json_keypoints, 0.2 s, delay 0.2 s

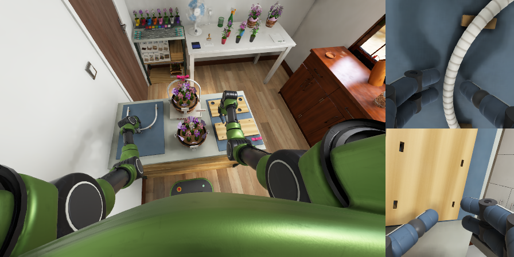R 530 -307 124, -51 -15 -85, -79 -32 53, 24, tips 0 -21 145, 12 20 146, -12 20 147. L 605 351 36, 0 0 -100, 100 0 0, 21, tips 0 20 146, 12 -19 147, -12 -19 147. Base. Camera 97 -8 963, 44 -6 -89, -13 -99 0
{"right": {"points": [590.6, -288.8, 225.8, 547.0, -300.1, 112.4, 512.2, -314.0, 135.8], "thumb": [0.0, -21.2, 145.2], "index": [11.5, 20.0, 146.3], "middle": [-11.5, 20.2, 146.8]}, "left": {"points": [604.8, 351.9, 155.9, 625.8, 351.4, 36.0, 584.5, 351.5, 35.9], "thumb": [0.0, 19.5, 146.0], "index": [11.5, -18.6, 147.0], "middle": [-11.5, -19.0, 146.6]}, "base": [0.0, 0.0, 0.000]}

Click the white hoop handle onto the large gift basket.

{"right": {"points": [590.6, -288.9, 225.8, 549.9, -299.0, 110.5, 509.4, -315.3, 137.7], "thumb": [0.0, -24.5, 145.1], "index": [11.5, 23.8, 146.3], "middle": [-11.5, 24.0, 146.8]}, "left": {"points": [604.7, 351.9, 156.0, 617.9, 351.3, 36.1, 592.3, 351.4, 36.0], "thumb": [0.0, 10.7, 146.0], "index": [11.5, -10.1, 146.9], "middle": [-11.5, -11.7, 146.6]}, "base": [0.0, 0.1, 0.000]}
